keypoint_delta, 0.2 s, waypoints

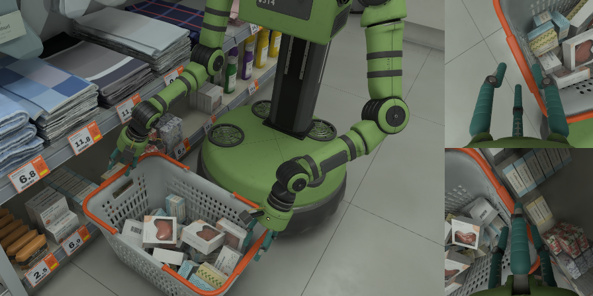R -281 860 892, -43 90 1, -76 -36 54, 51. L 134 866 603, -30 91 -27, -82 -10 57, 51. Camera 1149, 3 65 76, 100 -5 0

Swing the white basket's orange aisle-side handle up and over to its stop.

R485526500504501500503503500 L492528492498498500497498499
